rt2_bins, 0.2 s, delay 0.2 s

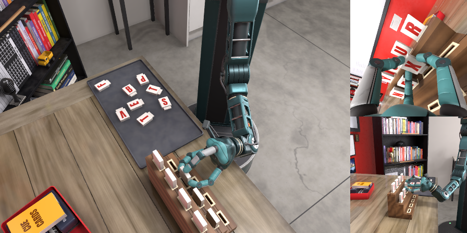R 582 -114 889, 64 -77 -1, -1 1 -100, 34, tips 0 -18 150, 24 14 151, -26 15 151. Base. Camera 920 -97 1587, -60 -9 -79, -13 99 -1

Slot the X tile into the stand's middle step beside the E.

0 128 127 122 131 132 126 223 128 128 128 128 128 128 128 128 128 128 128 128
